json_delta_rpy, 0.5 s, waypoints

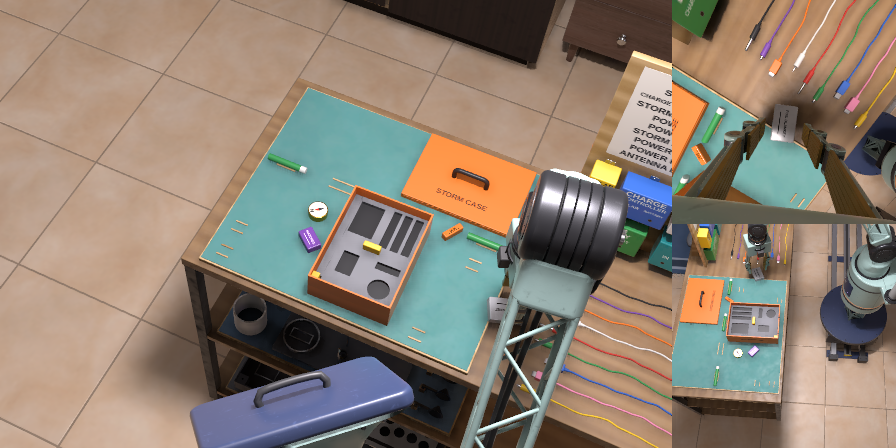R 659 -90 886, 7 -1 -100, -99 -16 -7, 74. Base. Camera -346 174 2612, 54 6 -84, 18 -98 4

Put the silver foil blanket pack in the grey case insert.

{"arm": {"position": {"x": 2.2, "y": -0.1, "z": -40.2}, "rotation": {"roll": -0.6, "pitch": 0.1, "yaw": -0.1}}, "base": {"forward": 0.0, "left": -0.1, "turn_left": 0.0}}
